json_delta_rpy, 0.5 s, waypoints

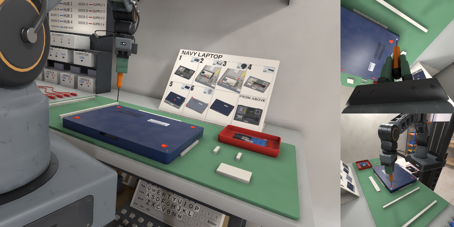R 537 316 172, 0 0 -100, 66 75 0, 18. Base. Camera -9 -317 257, 78 57 -27, 61 -78 12

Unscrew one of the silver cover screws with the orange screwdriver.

{"arm": {"position": {"x": 1.5, "y": 9.8, "z": -0.3}, "rotation": {"roll": 0.0, "pitch": -0.4, "yaw": 64.2}, "grip": 0.09}}
